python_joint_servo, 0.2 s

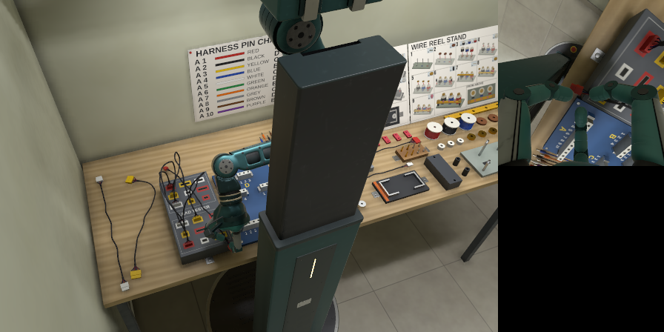R joints -87 -24 108 44 -84 80, 3 171 851, -7 10 -99, 100 -1 -7, 26, tips 0 -22 136, 18 11 136, -18 11 136. Torso joints 830. Base. Camera -630 386 1924, 61 -26 -75, -38 -93 2
arm.servo_j([-1.511, -0.423, 1.887, 0.776, -1.458, 1.394])
arm.gripper.move(0.026)
arm.move_thumb(0.000, -0.022, 0.136)
arm.move_index(0.018, 0.011, 0.136)
arm.move_middle(-0.018, 0.011, 0.136)
torso.move(0.830)
base.move(0.000, 0.000, 0.000)

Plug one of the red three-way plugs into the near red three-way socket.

arm.servo_j([-1.562, -0.362, 1.805, 0.756, -1.507, 1.407])
arm.move_thumb(0.000, -0.021, 0.136)
arm.move_middle(-0.018, 0.011, 0.137)
